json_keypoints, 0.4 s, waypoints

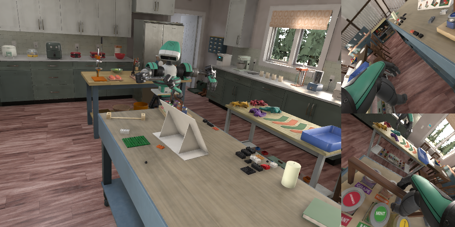R 545 -153 145, -1 1 -100, 12 99 0, 36, tips 15 21 124, 24 73 125, 6 72 125, -10 39 70, -21 38 59. L 438 276 193, -1 0 -100, -100 0 1, 61, tips 15 -9 124, 24 -84 125, 6 -85 125, -10 -40 66, -22 -39 59. Base. Camera 2387 -1125 770, -84 42 -34, 42 90 8
{"right": {"points": [546.9, -153.8, 264.6, 541.8, -180.9, 144.5, 548.5, -125.1, 144.7], "thumb": [15.1, 21.2, 124.4], "index": [23.6, 72.6, 125.4], "middle": [6.4, 72.2, 125.0], "ring": [-10.1, 39.1, 69.8], "little": [-21.4, 38.5, 58.9]}, "left": {"points": [439.0, 276.0, 313.2, 397.9, 276.2, 193.5, 478.5, 276.1, 192.9], "thumb": [14.8, -8.8, 124.0], "index": [23.8, -84.3, 125.5], "middle": [5.8, -84.6, 124.9], "ring": [-9.8, -40.1, 65.8], "little": [-21.6, -39.3, 59.4]}, "base": [0.0, 0.0, 0.000]}

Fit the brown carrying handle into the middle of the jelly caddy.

{"right": {"points": [549.8, -154.3, 279.6, 543.0, -181.7, 159.8, 550.2, -126.8, 159.6], "thumb": [15.1, 21.1, 123.5], "index": [22.9, 72.1, 125.6], "middle": [6.4, 72.3, 125.0], "ring": [-9.2, 39.7, 69.6], "little": [-21.1, 38.5, 59.2]}, "left": {"points": [440.3, 275.8, 312.8, 399.0, 275.9, 193.1, 479.8, 275.9, 192.5], "thumb": [14.8, -8.4, 123.9], "index": [23.8, -83.9, 125.5], "middle": [5.8, -84.7, 124.8], "ring": [-9.8, -40.2, 65.3], "little": [-21.5, -39.8, 59.1]}, "base": [-0.1, 0.0, 0.000]}
